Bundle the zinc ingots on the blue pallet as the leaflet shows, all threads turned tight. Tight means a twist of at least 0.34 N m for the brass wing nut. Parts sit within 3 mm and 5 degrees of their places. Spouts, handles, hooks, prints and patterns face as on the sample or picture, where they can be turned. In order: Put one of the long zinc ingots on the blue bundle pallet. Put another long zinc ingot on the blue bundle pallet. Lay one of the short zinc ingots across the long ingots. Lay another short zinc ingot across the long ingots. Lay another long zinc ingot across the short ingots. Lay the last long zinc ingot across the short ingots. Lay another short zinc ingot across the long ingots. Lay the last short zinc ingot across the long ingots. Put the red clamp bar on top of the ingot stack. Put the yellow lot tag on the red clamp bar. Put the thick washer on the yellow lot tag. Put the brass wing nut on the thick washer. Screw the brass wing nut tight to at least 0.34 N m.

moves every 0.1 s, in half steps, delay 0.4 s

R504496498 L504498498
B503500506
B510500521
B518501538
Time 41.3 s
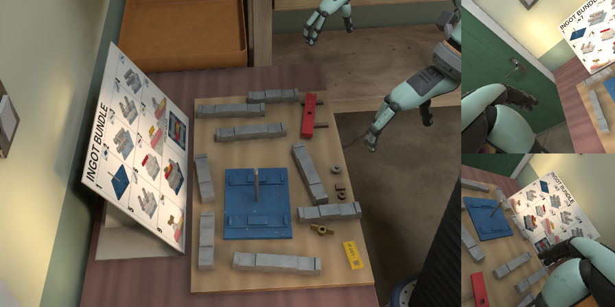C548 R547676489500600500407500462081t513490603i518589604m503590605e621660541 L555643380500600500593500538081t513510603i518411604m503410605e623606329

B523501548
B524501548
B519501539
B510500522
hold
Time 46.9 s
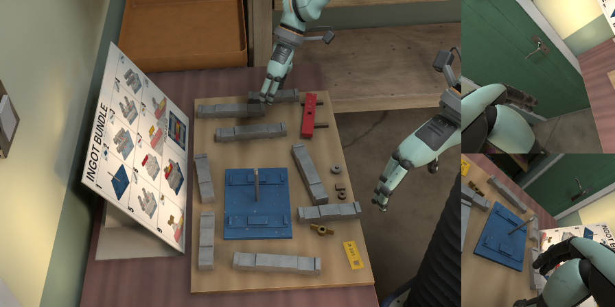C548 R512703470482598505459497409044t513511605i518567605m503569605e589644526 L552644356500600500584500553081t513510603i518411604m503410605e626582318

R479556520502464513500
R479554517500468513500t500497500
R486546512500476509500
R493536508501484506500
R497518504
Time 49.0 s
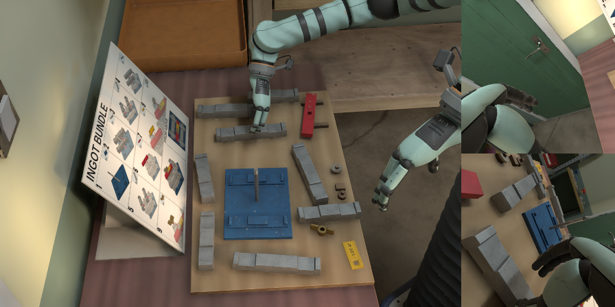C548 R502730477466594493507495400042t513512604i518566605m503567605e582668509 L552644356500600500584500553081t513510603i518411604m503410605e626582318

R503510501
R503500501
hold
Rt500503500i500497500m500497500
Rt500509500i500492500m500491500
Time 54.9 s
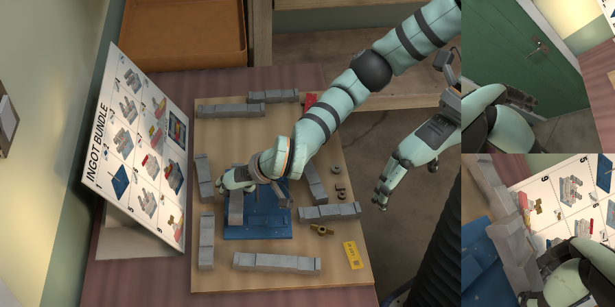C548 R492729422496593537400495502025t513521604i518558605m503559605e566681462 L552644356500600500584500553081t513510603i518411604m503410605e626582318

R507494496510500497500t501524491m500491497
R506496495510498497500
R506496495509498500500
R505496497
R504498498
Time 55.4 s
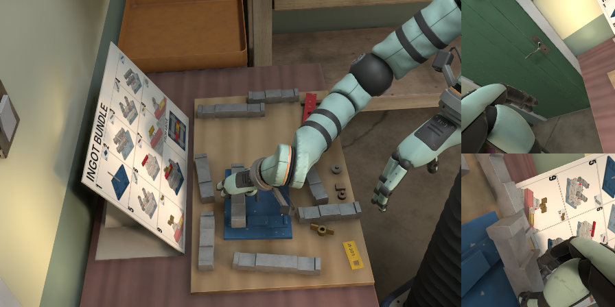C548 R492730421497590544400497501025t513521604i518558605m504559605e566681458 L552644356500600500584500554081t513510603i518411604m503410605e626582318

R504500498
R504500498
R504500498
R504498498500500500500
R504496500
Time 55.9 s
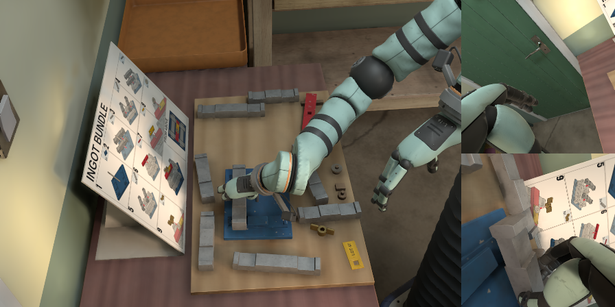C548 R493732421497588548400497500025t513521604i518558605m504559605e566681457 L552644356500600500584500553081t513510603i518411604m503410605e626582318

hold
hold
hold
hold
R502496499t500513497i500492498m500496499
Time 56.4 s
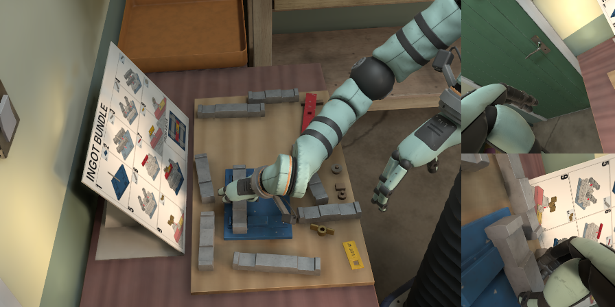C548 R493733421497588548400497500025t513521604i518558605m504559605e566681456 L552644356500600500584500553081t513510603i518411604m503410605e626582318

Rt499500500i500499500m500499500
Rt500499500i500501500m500501500
Rt500499500i500502500m500502500
Rt500499500i500502500m500503500
Rt500498500i500503500m500503500
Rt500497499i500503500m500503500
Ri500501500m500501500
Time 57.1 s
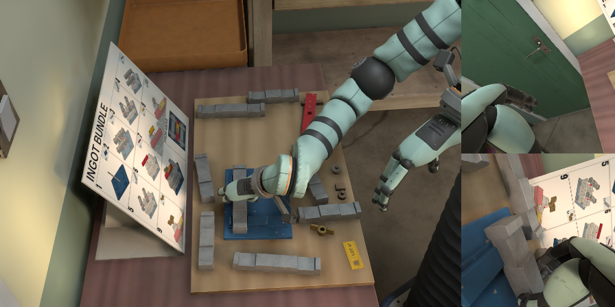C548 R493733421497588548400497500029t513518605i518560605m504560605e566681456 L552644356500600500584500553081t513510603i518411604m503410605e626582318

Rt500497500i500501500
Rt500499500
hold
hold
R502494499
R500494500
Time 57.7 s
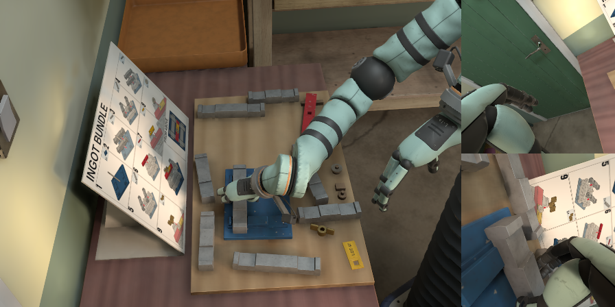C548 R493733421497588548400497500035t513515604i518563605m504563605e566681456 L552644356500600500584500553081t513510603i518411604m503410605e626582318

R500488500
R500472500
R500452500
R500430500
R501412502e490490507
R504402503500500500500e488488508
R515410508491498500500
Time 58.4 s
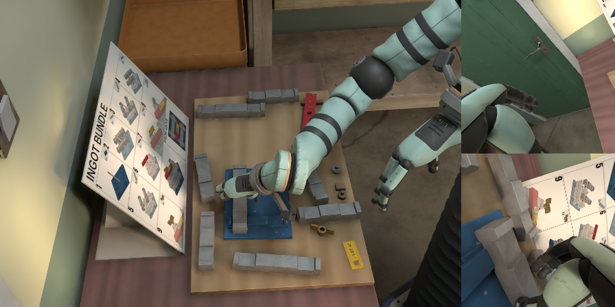C548 R492726421497588548400497500035t513515604i518563605m504563605e565680457 L552644356500600500584500553081t513510603i518411604m503410605e626582318

R534432519478494500500
R548462528471492501500t500497500i500504500m500504500
R554492531467492501500
R556512532466492499500i500503500
R557522529466490499500
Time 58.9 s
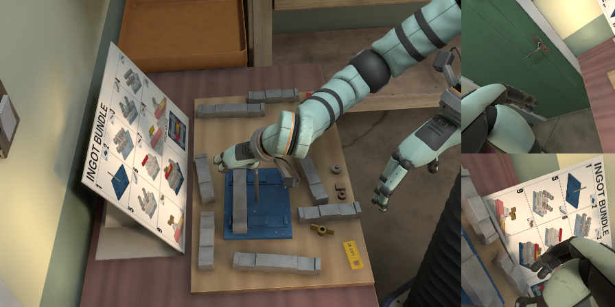C548 R496704424495593537400496497035t513515604i518563605m504563605e566681464 L552644355500600500585500553081t513510603i518411604m503410605e626582318

R557526529466490499500e561508586
R556528530465490497500
R556528530465490497500
R556526530465490497500
R556526528465490497500
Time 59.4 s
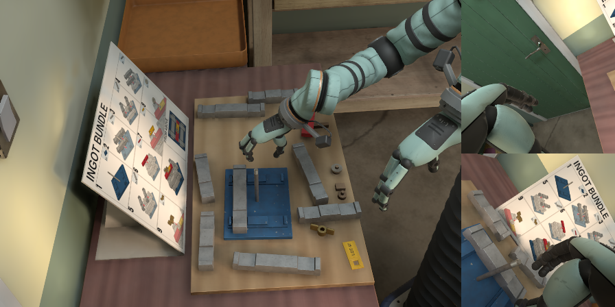C548 R511710431494600504401494489042t512512604i518566605m504567605e581686485 L552644356500600500584500553081t513510603i518411604m503410605e626582318

R555528528466490495500
R555534528466490495500
R552542528467490497500
R540544522474492497500
R522540512486496498500
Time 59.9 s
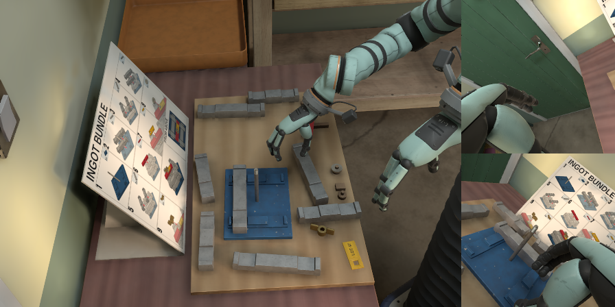C548 R525717438498597474402493482042t513512604i518566605m504567605e602684505 L553644356500600500585500553081t513510603i518411604m503410605e626582318

R510528502493498499500
R504512500
hold
hold
hold
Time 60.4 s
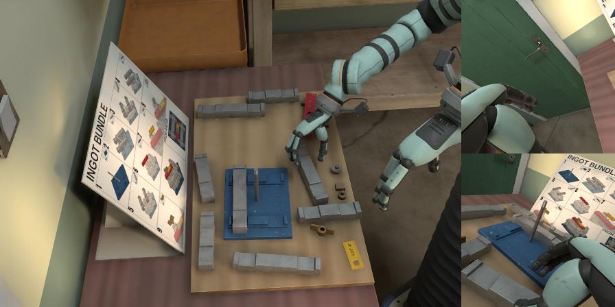C548 R533728442502590456403491478042t513512604i518566605m504567605e613680512 L552644356500600500584500553081t513510603i518411604m503410605e626582318

R504506498
R502516499
R502522499
R502524499
R502522499
R502518499
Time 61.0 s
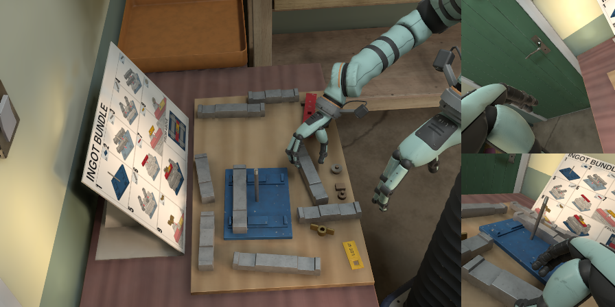C548 R533730442502590456403491478042t513512604i518566605m504567605e613681511 L552644356500600500584500553081t513510603i518411604m503410605e626582318

R502508499
hold
hold
Rt500506500i500494500m500495500
Rt500511500i500489500m500489500
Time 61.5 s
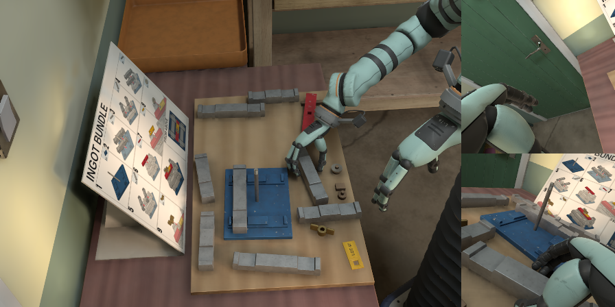C548 R533737442502590456403491478042t513512604i518566605m504567605e612682509 L552644356500600500584500553081t513510603i518411604m503410605e626582318

Rt500504500i500498500m500499500
Rt501514498i500492498m500496499
Rt502524493i499486496m500494498
Rt503531489i499481494m500490497
Rt503528489i499481494
Rt503529488i500479493m500490497
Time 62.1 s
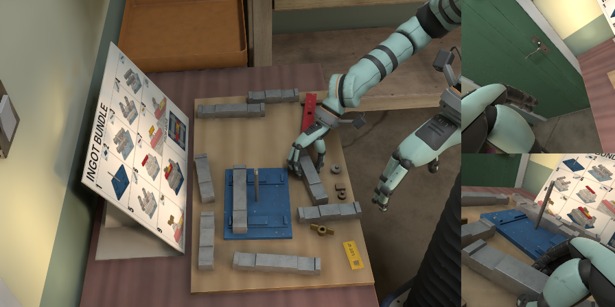C548 R533737442502590456403491478030t513518604i518560605m504561605e612682509 L552644356500600500584500553081t513510603i518411604m503410605e626582318

R503490501
R504476500
R497458495500502500500
R488446486500506500500
R471444470498510501500t506528489i498482494
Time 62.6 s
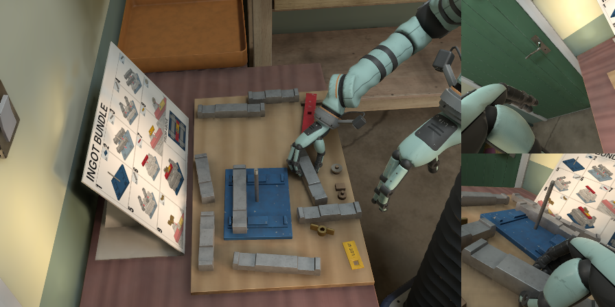C548 R533737442502590456403492478024t512522604i518559605m503559605e613682510 L552644356500600500584500553081t513510603i518411604m503410605e626582318

R451460448498518501500t507527490
R439478437501524502500t507526490i498483495m500491497
R436490436501524502500t506525491i499483495
R448498446500520500500i500483495
R469506464500512500500t504524492i500484495m501493498
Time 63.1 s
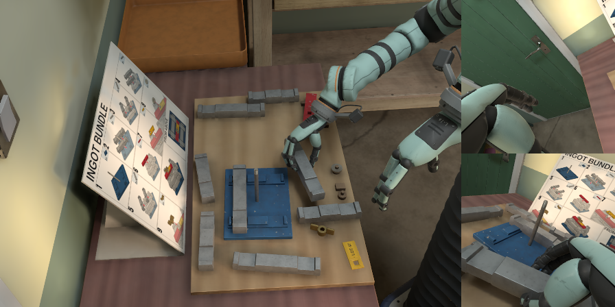C548 R524726434498590455401492489024t511522604i517558605m503559605e609687503 L552644356500600500584500554081t513510603i518411604m503410605e626582318

R485506483501506502500t504523492
hold
Rt504522492i500485495
R504492500
hold
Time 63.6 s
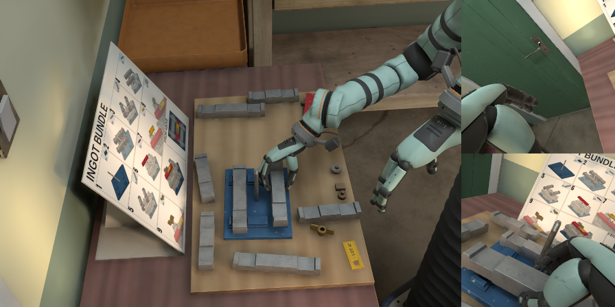C548 R513729423492590457400492501025t512521604i517559605m503559605e601695485 L552644355500600500584500553081t513510603i518411604m503410605e626582318

Rt504523492
hold
R500496500497502499500
R498502501495502498500
R496504502495502498500
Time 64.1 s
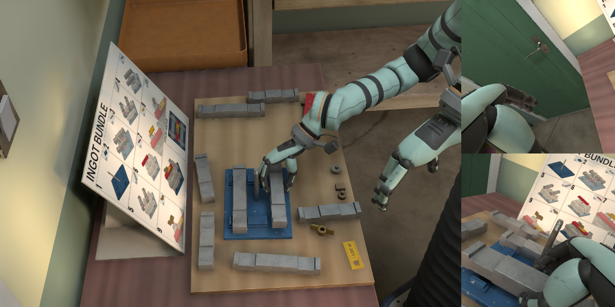C548 R514729423492590457400492501025t512521604i518558605m504559605e601695485 L552644356500600500584500553081t513510603i518411604m503410605e626582318

R496502502495502498500
R499502503
R503502501
R504500500
R504498500
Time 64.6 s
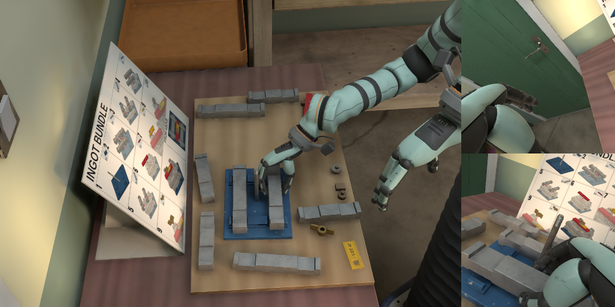C548 R512731423493588454400494503025t512521604i518558605m504559605e601695485 L552644356500600500584500553081t513510603i518411604m503410605e626582318

R504500500
R503500501
hold
hold
R504496498t503518494i499488497m500495498
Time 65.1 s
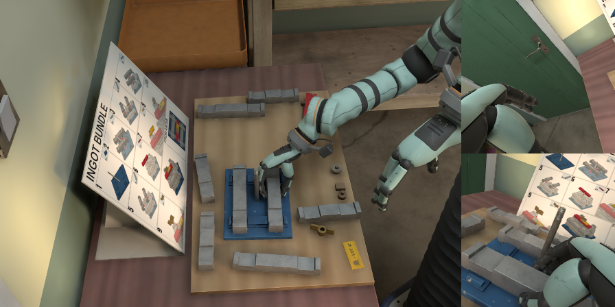C548 R512734423493588453400494503025t512521604i518558605m504559605e601695484 L552644356500600500584500553081t513510603i518411604m503410605e626582318

Rt501506498i500496499m500498499
Rt500499500i500501500m500501500
R503496501t500499500i500501500m500501500
Rt500499500i500502500m500502500
Rt500498500i500502500m500503500
Rt500496500i500504500m500504500
Ri500504500m500502500
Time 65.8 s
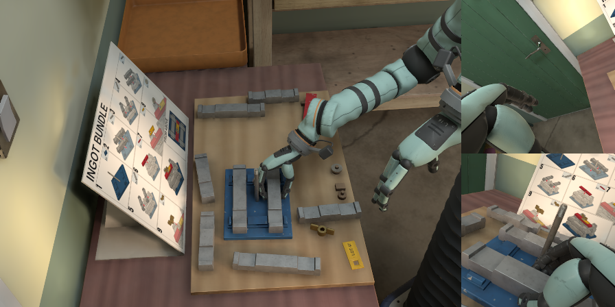C548 R512734423493588453400494503030t512518604i518561605m504561605e601695484 L552644356500600500584500553081t513510603i518411604m503410605e626582318

Ri500504500
Rt500499500i500504500m500499500
Ri500504500
R502496499
R504494498i500504500
R504480500
R503464501
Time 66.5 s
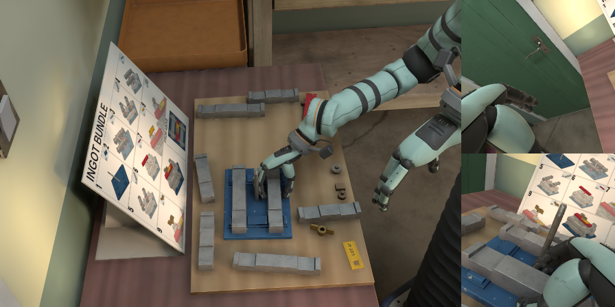C548 R512734424493588453400494503035t512515604i518563605m504563605e601695484 L552644356500600500584500553081t513510603i518411604m503410605e626582318

R504444498
R505424497i501502500
R504408498
R499404494502500499500t501499500i500499500
R478420478511500499500i500498500
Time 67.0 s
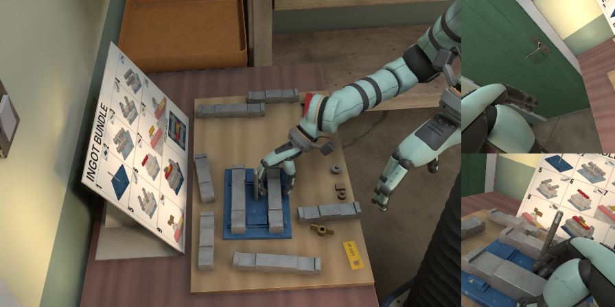C548 R513729424493588453400494504036t512515604i518565605m504563605e601695485 L552644356500600500584500553081t513510603i518411604m503410605e626582318

R452444464520500499500t501496500i500501500m500504500
R437482451523500497500t500497500i500501500
R428516447526500498500
R427532445529500499500
R428538447529500499500
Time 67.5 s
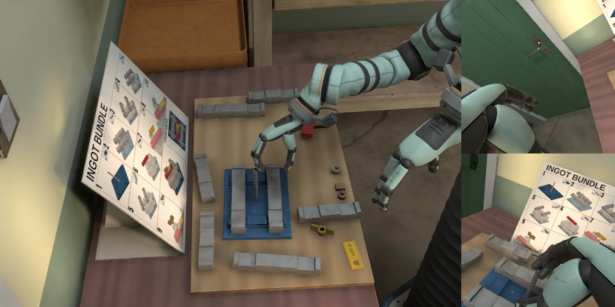C548 R507706419493591460400494503038t513514604i518565605m504563605e588692481 L553644356500600500584500554081t513510603i518411604m503410605e626582318

R431538448526500498500
R431540448526498498500
R437546451525498501500
R448550459521500501500
R468546476512500501500
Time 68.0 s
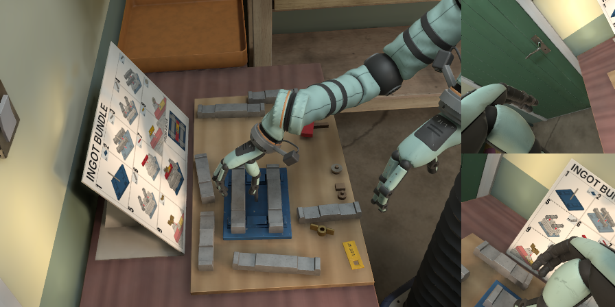C548 R489714407496598482400496502042t513512604i518566605m504566605e568683460 L552644356500600500584500554081t513510603i518411604m503410605e626582318

R491536491505500502500
R502520499
hold
hold
hold
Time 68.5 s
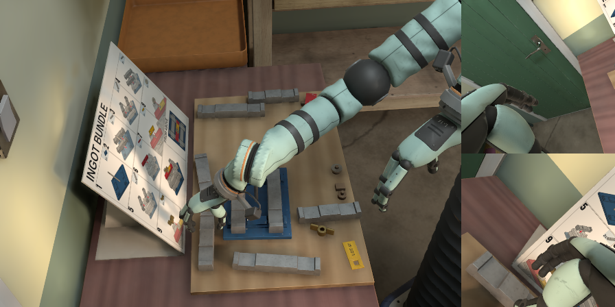C548 R475728397497600500400497501042t513512604i518566605m504566605e559670441 L552644355500600500584500553081t513510603i518411604m503410605e626582318

hold
hold
hold
R504496500
hold
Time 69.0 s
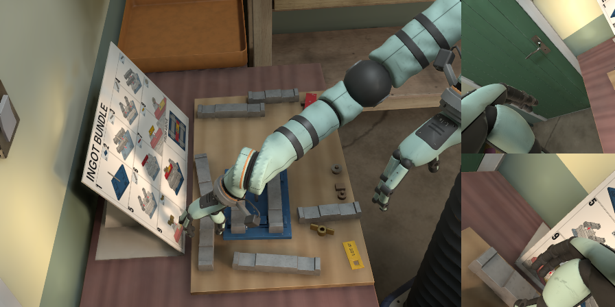C548 R475729397497600500400497501042t513512604i518566605m504566605e559670440 L552644356500600500584500554081t513510603i518411604m503410605e626582318

hold
R504506500
R504516500
R503520501
R503522501
R502520499
R503516501
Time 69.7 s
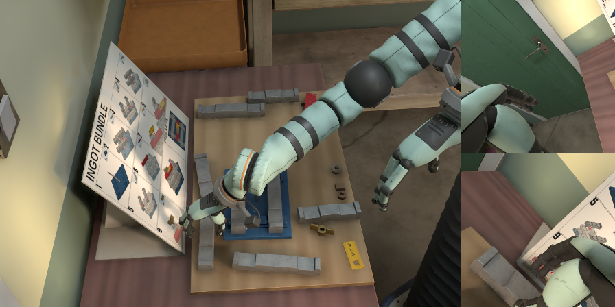C548 R475731397497600500400497501042t513512604i518566605m504566605e559670439 L552644356500600500584500553081t513510603i518411604m503410605e626582318

R505508502
hold
hold
Rt500504500i500497500m500498500
Rt500509500i500492500m500492500
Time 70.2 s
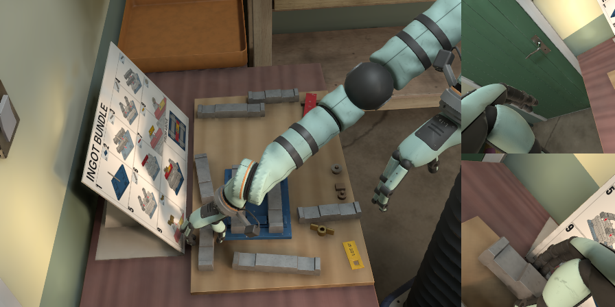C548 R474737397497600500400497501042t513512604i518566605m504566605e558667435 L552644356500600500584500553081t513510603i518411604m503410605e626582318

Rt500504500i500496500m500496500
Rt500508499i499496500
Rt501517496i499490498m500496499
Rt502526492i499484496m500492498
Rt502525492i500485496
Rt503524492i500483495m500491498
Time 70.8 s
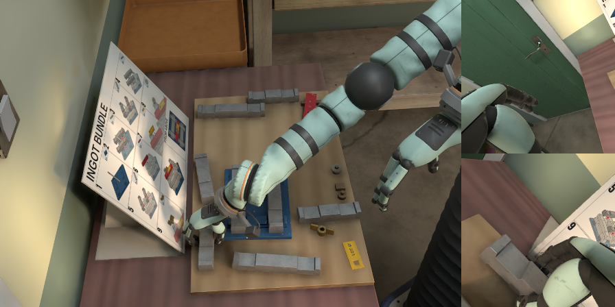C548 R475737397497600500400497501031t513517604i518561605m504561605e558667435 L552644356500600500584500553081t513510603i518411604m503410605e626582318

hold
hold
R504492500t503525491
R504478500
R504460500
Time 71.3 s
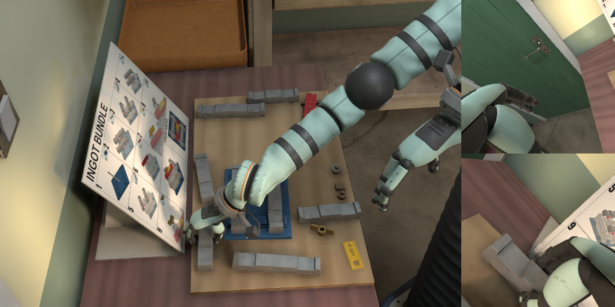C548 R475737397497600500400497501025t513522604i518559605m503560605e558667435 L552644356500600500584500553081t513510603i518411604m503410605e626582318

R505432502498498501500
R510416506500494500500
R516414519500480500500e500514558
R523426529500468500500e503516572
R528446533500462500500e505514572
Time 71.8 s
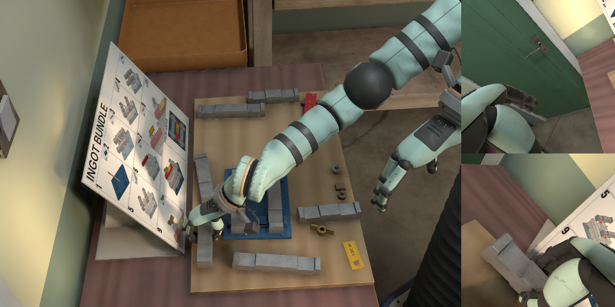C548 R475728397497600500400497500025t513522604i518558605m503559605e559671440 L552644356500600500585500553081t513510603i518411604m503410605e626582318

R526460534500460500500e505508567
R526464534500462500500e505500563
R526468534500462500500e504496561
R528472533500460500500e504492556
R528474533500462500500e503488555
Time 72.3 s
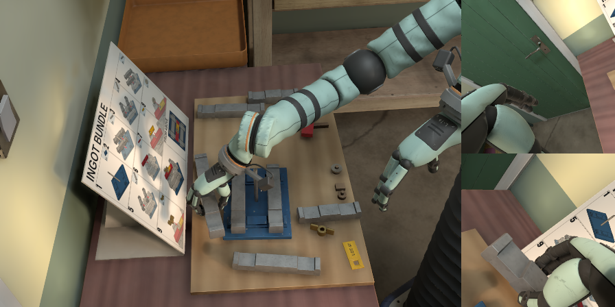C548 R480714405497600499404497472025t513522604i518558605m504559605e561676459 L552644356500600500585500553081t513510603i518411604m503410605e626582318

R526470534500462500500e501484551
R526470534499462498500
R526470534499462498500
R524470535500462500500
R524470535500460500500
